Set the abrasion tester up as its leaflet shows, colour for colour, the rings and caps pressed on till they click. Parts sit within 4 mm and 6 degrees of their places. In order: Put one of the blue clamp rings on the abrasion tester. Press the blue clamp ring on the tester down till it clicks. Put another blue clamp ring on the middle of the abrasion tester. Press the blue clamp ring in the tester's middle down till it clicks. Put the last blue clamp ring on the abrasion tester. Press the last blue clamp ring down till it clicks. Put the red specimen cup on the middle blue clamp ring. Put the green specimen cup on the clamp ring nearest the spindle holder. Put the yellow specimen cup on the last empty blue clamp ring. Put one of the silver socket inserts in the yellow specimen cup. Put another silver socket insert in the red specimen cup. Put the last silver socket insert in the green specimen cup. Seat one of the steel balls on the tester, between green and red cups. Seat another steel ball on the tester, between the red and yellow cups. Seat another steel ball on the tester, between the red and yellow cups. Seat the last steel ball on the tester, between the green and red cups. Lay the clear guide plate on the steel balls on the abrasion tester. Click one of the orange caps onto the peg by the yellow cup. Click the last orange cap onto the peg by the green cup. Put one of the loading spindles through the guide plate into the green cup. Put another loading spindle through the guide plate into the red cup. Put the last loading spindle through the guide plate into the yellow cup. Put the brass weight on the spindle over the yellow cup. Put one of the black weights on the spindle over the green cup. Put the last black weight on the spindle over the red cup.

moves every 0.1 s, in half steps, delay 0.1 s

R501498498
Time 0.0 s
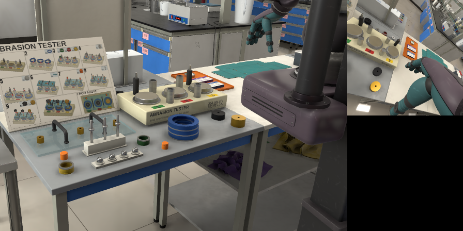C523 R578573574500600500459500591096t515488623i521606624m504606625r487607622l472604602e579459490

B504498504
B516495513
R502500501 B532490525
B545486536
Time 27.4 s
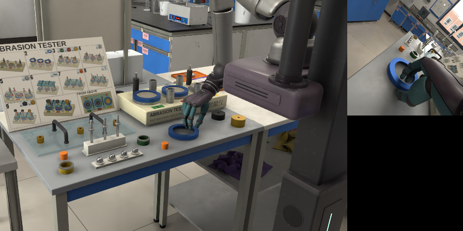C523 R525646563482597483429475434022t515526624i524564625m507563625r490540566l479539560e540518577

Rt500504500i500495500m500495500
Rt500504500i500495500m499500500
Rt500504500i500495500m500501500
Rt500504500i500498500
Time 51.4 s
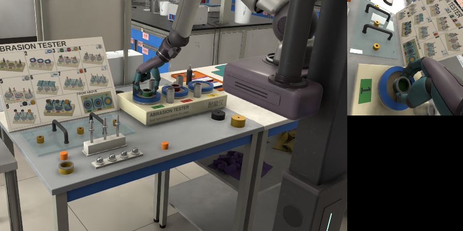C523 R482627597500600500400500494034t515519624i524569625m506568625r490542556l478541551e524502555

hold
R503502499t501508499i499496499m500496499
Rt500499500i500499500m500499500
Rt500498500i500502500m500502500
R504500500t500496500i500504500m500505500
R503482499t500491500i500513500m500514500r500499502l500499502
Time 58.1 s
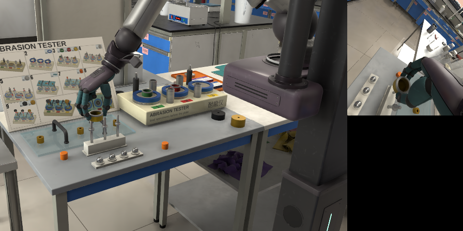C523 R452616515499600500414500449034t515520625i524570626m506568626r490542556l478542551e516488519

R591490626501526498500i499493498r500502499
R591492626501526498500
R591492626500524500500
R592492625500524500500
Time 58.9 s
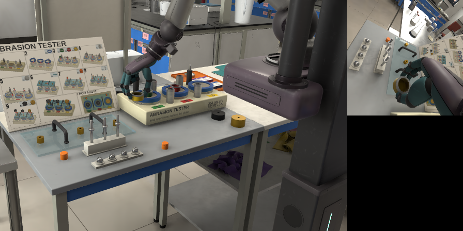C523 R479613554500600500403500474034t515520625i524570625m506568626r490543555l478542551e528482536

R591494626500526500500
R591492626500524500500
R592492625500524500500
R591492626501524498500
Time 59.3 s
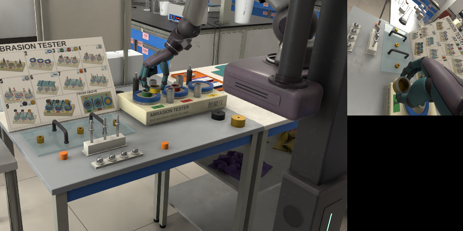C523 R493613574499600500401499487034t515520625i524570625m506568626r490543555l478542551e533482544

R591492626501524498500
R591492626500524500500e523518549
R591492626500526500500
R592494625500526500500
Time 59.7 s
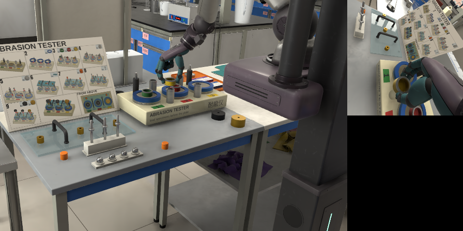C523 R505612591500600500400500498034t515520625i524570625m506568626r490543555l478542551e537484550

R592494625500526500500
R592492625500524500500
R592494625500524500500
R591496626502524501500
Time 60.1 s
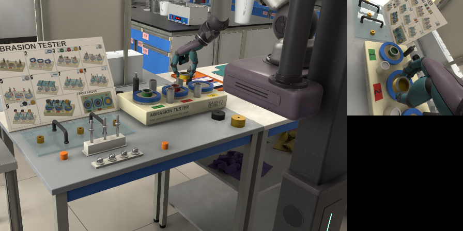C523 R520611613500600500401500514034t515520625i524570625m506568626r490543555l478542551e542489560

R589506621502526501500
R581528611502524501500
R569550593501522498500
R550568565501520498500
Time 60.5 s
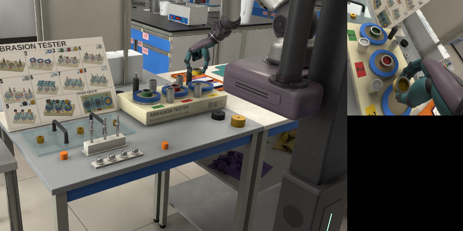C523 R533614631500600500403500526034t515520625i524570625m506568626r490543555l478542551e547497570

R531574539500516500500
R516566518502512501500
R508550508
R502530501
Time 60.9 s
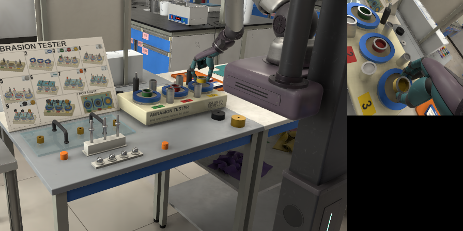C523 R537625636500600500406500533034t515520625i524570625m506568626r490543555l478542551e548505576

hold
hold
hold
hold
hold
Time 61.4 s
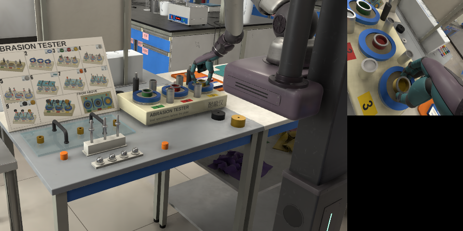C523 R537627636500600501406500534034t515520625i524570625m506568626r490543555l478542551e548507577

hold
hold
R499498497
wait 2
R501500498t501508499i499497500m500496499
R501502498t500499500i500499500m500499500
Rt500498500i500502500m500502500
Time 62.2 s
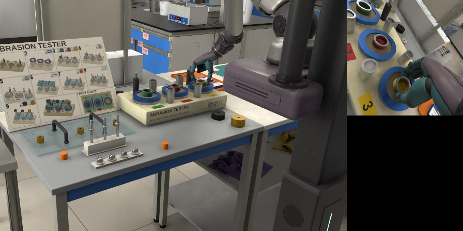C523 R537627636500600501406500534036t516519625i524570626m506569626r490543555l478542551e548507577

R501498498t500496500i500504500m500504500
R501480498t500492500i500510500m500513500r500499502l500499501
R500458500500502500500m500511500r500496503l501497503
R498426504503508499500t500498500m500507499r500499505l500499504
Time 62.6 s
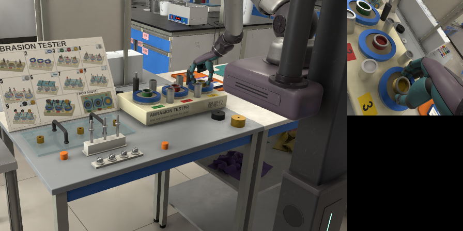C523 R537626636500600500406500534049t515513625i524577626m506577626r490542557l478541551e548507577

R495404511503512497500m500501499r500499504l500499503
R483392530503518497500r500500507l500501504
R471396553506522496500r500499505l501499504
R455422583506522496500r500500504l501499504
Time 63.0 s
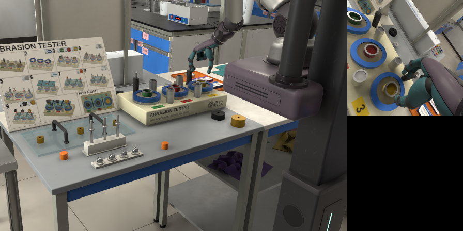C523 R535612638501600502408500540053t515512625i524580626m506581625r490540563l478540556e547498571

R444458604506524496500
R438494615506524496500
R436524618508524497500t500501500
R437544616508524497500
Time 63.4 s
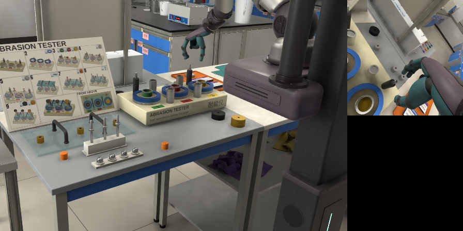C523 R526606657505600505415501553053t515513625i524580626m506581625r490540566l479539559e541503571

R438560613509524495500
R444576604509524495500
R450588592508524497500
R458598571508522497500
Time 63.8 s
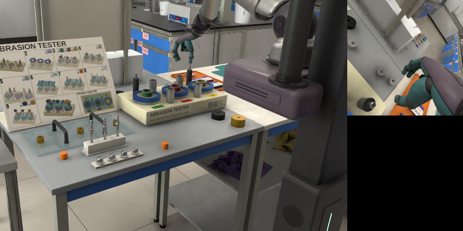C523 R517616674508599507422502563052t515513625i524580626m506581625r490541566l479539559e538523577

R470600550507520499500
R480592531507516499500
R491578516507512499500
R498552506
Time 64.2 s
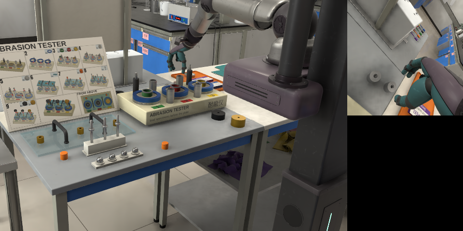C523 R513631681510599509429501570052t515513625i524580626m506581625r490541566l479539559e537540580

hold
R500510500502502501500
hold
R503500499
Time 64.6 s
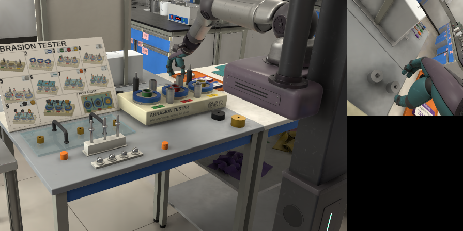C523 R513634681511599510430500571052t515513625i524580626m506581625r490541566l479539559e537543580

hold
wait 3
R503496497
hold
hold
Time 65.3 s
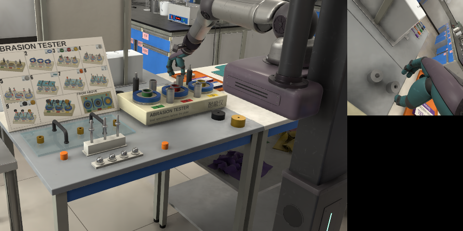C523 R513634681510599510430500571052t515513625i524580626m506581625r490541566l479539559e538543580

hold
hold
R503516499t500505500i500495500m500495500
R504532500
R504546500500502500500t500505500i500495500m500495500
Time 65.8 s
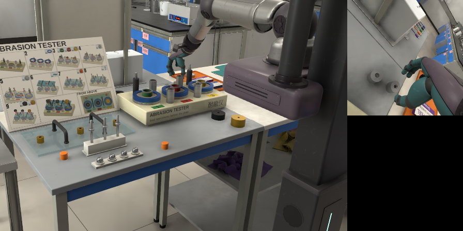C523 R513634681510599510430500571050t515514625i524579626m506580625r490541566l479539559e538543580

R504548500t499505500i500494500m500495500
R503540499i500494500m500495500
R503528499t500505500i500494500m500495500
R503516499t500505500i500494500m500495500
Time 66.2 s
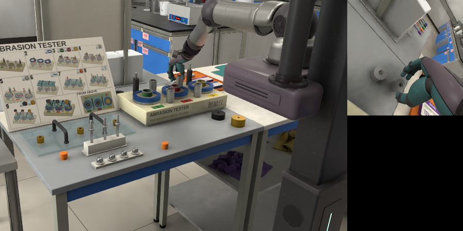C523 R514642682511599510431500572035t515521625i524571626m506572625r490541566l479539559e540550581

Rt500506500i500494500m500495500
Rt500506500i500494500m500495500
Rt500501500i500499500m500495500
R502498496m500495500
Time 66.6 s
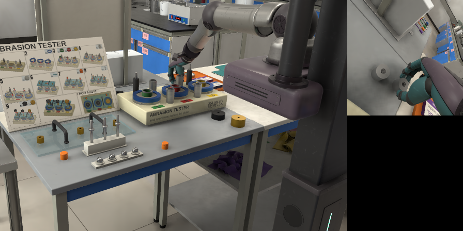C523 R514644682511599510431500572025t515525625i524566626m506566625r490541566l479539559e540552581

Rt500504499i499497499m501500500
Rt501510498i499494499m500499499r500500499
Rt501515496i499492498m500496498r500500497l501500497
Rt501514497
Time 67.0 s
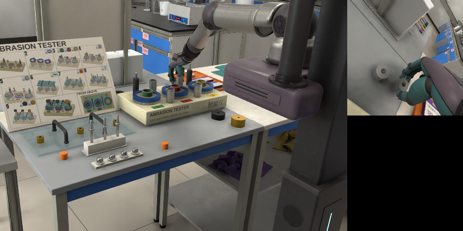C523 R514644682511599510431500572024t515526625i524565626m506565625r490541566l479539559e540551581

R501496498m500495498r500500497
R501482498r500500497l501501497
R502464496500498500500t502513497i498492498
R502434494500494500500m500495498r500500497l500500498
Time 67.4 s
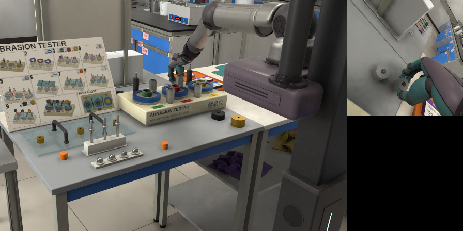C523 R514643682511599510431500572023t514527625i524565626m506564625r490540561l479539555e540550581

R504412491500490500500r500500497l500500498
R509388484500488500500t502514497i499491498l500500498e492396492
R514374473500486500500t502515496m500494498r500501497l500501498e491380485
R523368457500484500500t502516496i499490497e493364475
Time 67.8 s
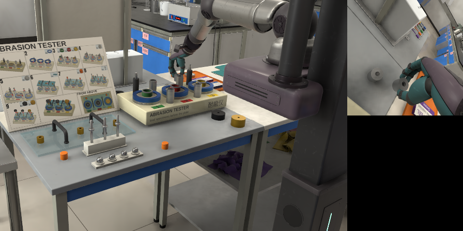C523 R514632681510599511428500569023t515527625i524565626m506564625r490540559l479540553e538540580

R529372443500482500500l500501499e495362465
R537384424498482499500r500501499l500501499e501362457
R545398411498482499500
R553416397498484499500
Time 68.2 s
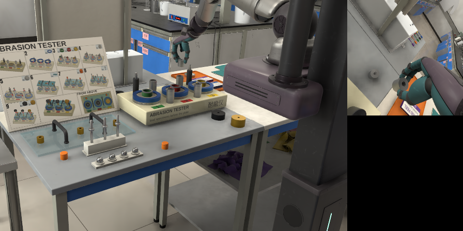C523 R518611672509599512421500562023t515527625i525565626m506564625r490542557l478541551e537513574

R558432386498484499500r499502499l500501500
R561452378498482499500
R564472373498482499500
R564502377498482499500
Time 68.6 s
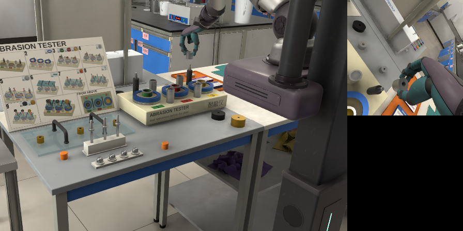C523 R527600655508599513416500555023t515527625i525565626m506564625r490543556l478542551e541495565

R560530386498484499500
R547558411498486499500
R534576436500486500500
R521576461500488500500
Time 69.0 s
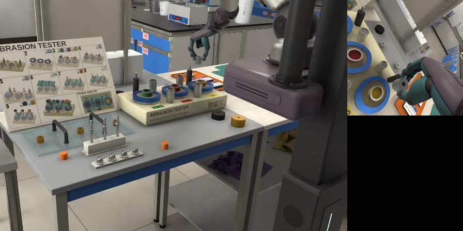C523 R534603640507599513412500548023t515527625i525565626m506564625r490543556l478542551e545489563

R514568478
R507546490498494499500
hold
hold
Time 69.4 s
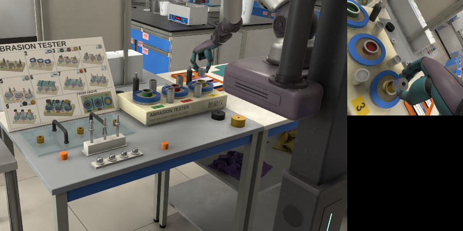C523 R537614636507599514410500543023t515527625i525565626m506564625r490543556l478542551e546494567

hold
hold
hold
Rt503516495
hold
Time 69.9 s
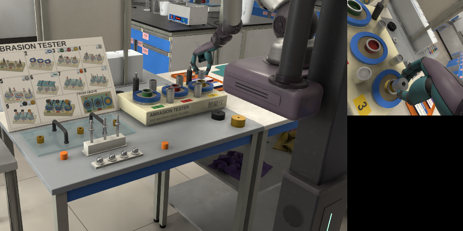C523 R537616636507599513409501543023t515527625i525565626m506564625r490543556l478542551e546495568

R501500498
hold
hold
R501502498501500503500
R503506499499500506500
